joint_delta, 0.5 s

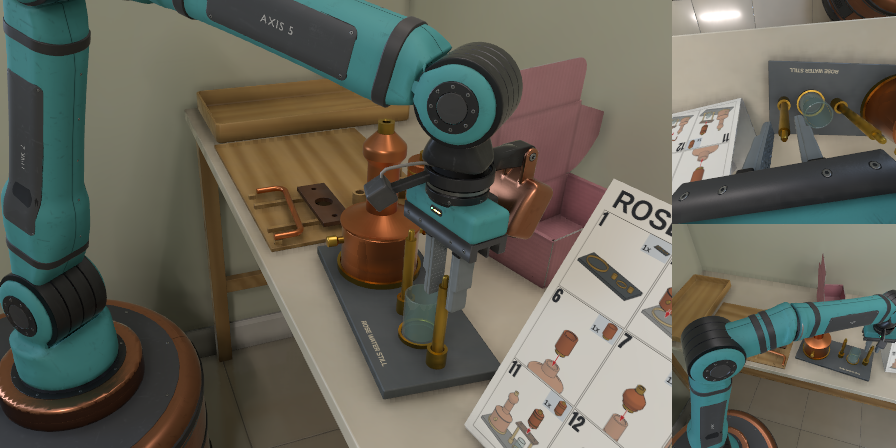R joints 42 11 93 0 76 -59, 580 -470 120, 0 0 -100, -29 96 0, 28. Camera 324 -1004 531, 21 84 -49, 97 -23 2

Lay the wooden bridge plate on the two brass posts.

R503416534500552385500
